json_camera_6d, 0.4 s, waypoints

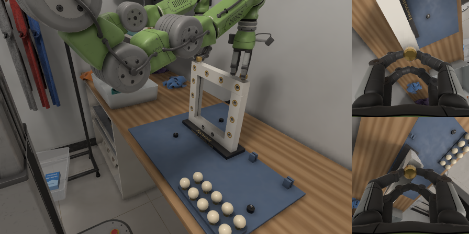R 228 -155 789, -2 87 49, -39 44 -81, 19, tips 18 -17 145, 18 18 145, -18 4 140, -18 -5 140. L 102 -276 998, -2 87 50, -100 3 -8, 19, tips 19 16 145, 18 -18 145, -18 -4 140, -18 5 140. Base. Camera 1391, 2 -87 -50
{"right": {"position": [0.228, -0.155, 0.789], "rotation": [0.921, 0.206, -0.329, -0.388, 0.445, -0.807], "gripper": 0.019, "thumb": [0.018, -0.017, 0.145], "index": [0.018, 0.018, 0.145], "middle": [-0.018, 0.004, 0.140], "ring": [-0.018, -0.005, 0.140]}, "left": {"position": [0.102, -0.276, 0.998], "rotation": [0.081, 0.500, -0.862, -0.997, 0.027, -0.078], "gripper": 0.019, "thumb": [0.019, 0.016, 0.145], "index": [0.018, -0.018, 0.145], "middle": [-0.018, -0.004, 0.140], "ring": [-0.018, 0.005, 0.140]}, "base": [0.000, 0.000, 0.000]}

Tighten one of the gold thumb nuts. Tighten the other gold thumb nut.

{"right": {"position": [0.242, -0.161, 0.797], "rotation": [0.223, 0.485, -0.845, -0.975, 0.102, -0.199], "gripper": 0.004, "thumb": [0.018, 0.020, 0.120], "index": [0.018, -0.034, 0.105], "middle": [-0.018, -0.032, 0.111], "ring": [-0.018, 0.032, 0.110]}, "left": {"position": [0.116, -0.274, 0.990], "rotation": [-0.729, 0.333, -0.598, -0.684, -0.371, 0.628], "gripper": 0.004, "thumb": [0.018, -0.021, 0.119], "index": [0.018, 0.034, 0.105], "middle": [-0.018, 0.033, 0.110], "ring": [-0.018, -0.032, 0.110]}, "base": [0.000, 0.000, 0.000]}
